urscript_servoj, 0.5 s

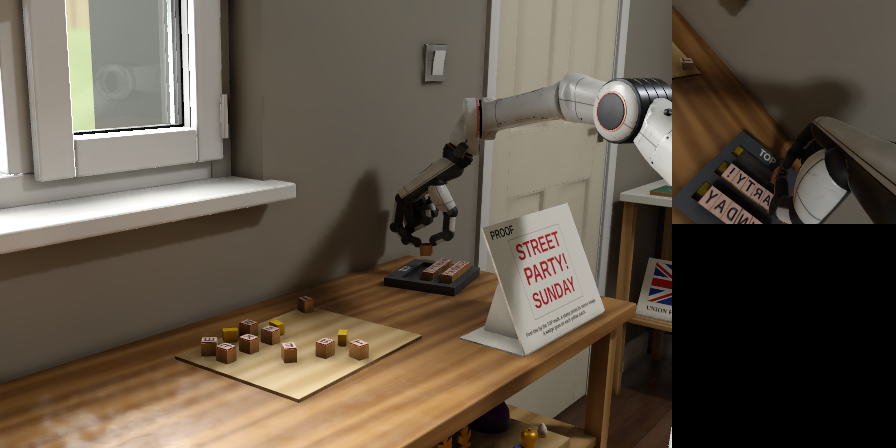R joints 39 50 52 4 70 -68, 704 -408 812, -15 3 -99, 99 5 -15, 7, tips 25 46 155, 25 85 157, 9 64 89, -15 61 79, -31 60 72. Torso joints 349. Base. Camera 179 1162 1218, 42 -88 -21, -90 -43 1
servoj([0.6771, 0.8773, 0.8989, 0.0694, 1.2174, -1.1940])
rq_move(242)
set_thumb([0.025, 0.046, 0.155])
set_index([0.025, 0.085, 0.157])
set_middle([0.009, 0.064, 0.089])
set_ring([-0.015, 0.061, 0.079])
set_little([-0.031, 0.060, 0.072])
set_torso([0.349])
set_base([0.000, 0.000, 0.0000])

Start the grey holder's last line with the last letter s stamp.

servoj([0.6858, 0.9210, 0.8428, 0.0371, 1.1910, -1.1152])
rq_move(255)
set_thumb([0.026, 0.059, 0.150])
set_index([0.027, 0.073, 0.152])
set_little([-0.030, 0.059, 0.072])
